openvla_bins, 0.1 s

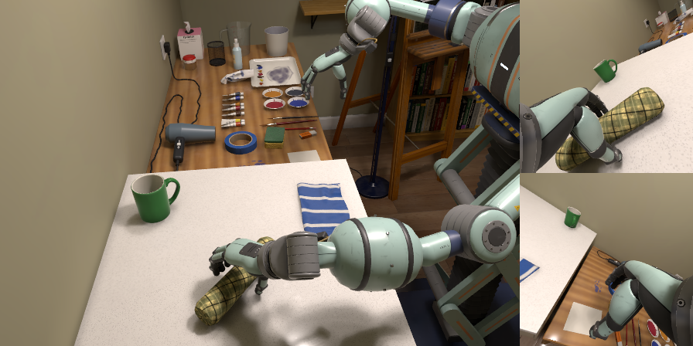R 181 -218 1203, 5 80 59, -99 -2 11, 80, tips 15 -1 124, 21 94 125, 4 95 125, -13 95 122. L -37 208 873, -16 70 70, 79 51 -33, 71, tips 15 -3 124, 21 -88 125, 4 -90 125, -12 -90 122. Camera 717, -5 -80 -60

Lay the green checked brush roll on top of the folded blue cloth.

128 128 128 128 128 128 214 128 128 128 128 128 128 128 128 128 128 128 128 128 128 128 128 128 128 137 128 125 128 128 132 128 128 130 128 128 130 128
